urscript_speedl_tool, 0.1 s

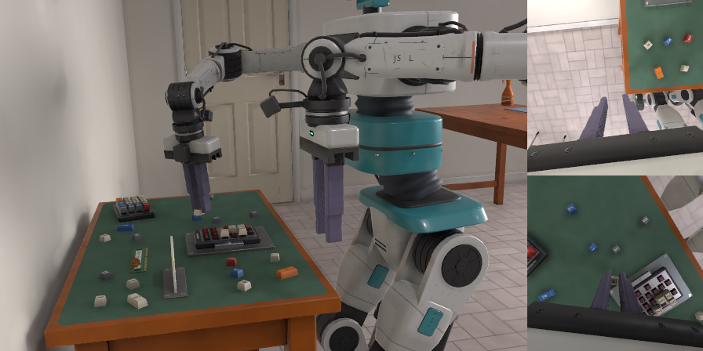R -158 342 1210, 7 99 12, 85 0 -53, 16. L 90 270 794, 1 100 0, -24 0 97, 33. Base. Camera 1181, -1 22 98, 100 4 0

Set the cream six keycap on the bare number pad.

speedl(in_tool([-0.112, 0.223, -0.049, 0.25, 0.00, -1.72]), a=5) # right
rq_move(227) # right
speedl(in_tool([0.000, 0.000, 0.000, 0.00, 0.00, 0.00]), a=5) # left
rq_move(190) # left
set_base([0.000, 0.000, 0.00])
